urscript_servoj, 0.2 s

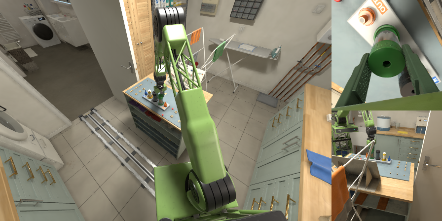R joints -9 52 104 0 24 -10, 852 119 967, 0 0 -100, -32 95 0, 50. Torso joints 842. Base. Head -8 50. Camera 16 184 1759, 64 -9 -77, -14 -99 0
servoj([-0.1489, 0.9068, 1.8182, 0.0022, 0.4139, -0.1771])
rq_move(132)
set_torso([0.842])
set_base([0.000, 0.000, 0.0000])
set_head([-0.1387, 0.8715])

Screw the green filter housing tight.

servoj([-0.1493, 0.9091, 1.8182, 0.0000, 0.4115, 0.1915])
rq_move(155)
set_base([0.000, 0.000, -0.0001])
set_head([-0.1365, 0.8718])
